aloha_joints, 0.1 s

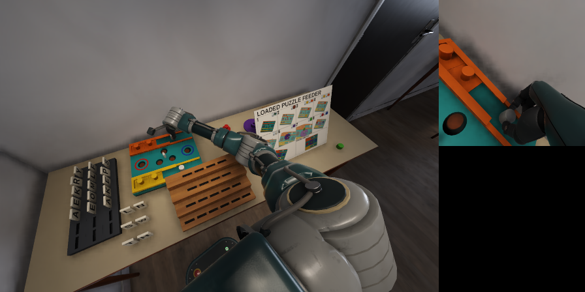R joints 42 25 -45 72 24 -61 34, 676 -138 60, 0 0 -100, 100 0 0, 9, tips 15 31 124, 15 66 125, 6 45 63, -10 43 56, -22 41 51. Torso joints 760. Base. Head -35 54. Camera 114 -44 691, 48 -33 -82, -57 -82 0
[0.738, 0.432, -0.784, 1.265, 0.425, -1.057, 0.586, 0.10, 0.015, 0.031, 0.124, 0.015, 0.066, 0.125, 0.006, 0.045, 0.063, -0.010, 0.043, 0.056, -0.022, 0.041, 0.051, 0.760, 0.000, 0.000, 0.000, -0.602, 0.951]

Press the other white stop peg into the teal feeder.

[0.738, 0.434, -0.783, 1.270, 0.424, -1.059, 0.588, 0.00, 0.017, 0.042, 0.121, 0.017, 0.056, 0.122, 0.006, 0.044, 0.063, -0.010, 0.043, 0.056, -0.021, 0.041, 0.051, 0.760, 0.000, 0.000, 0.000, -0.600, 0.951]
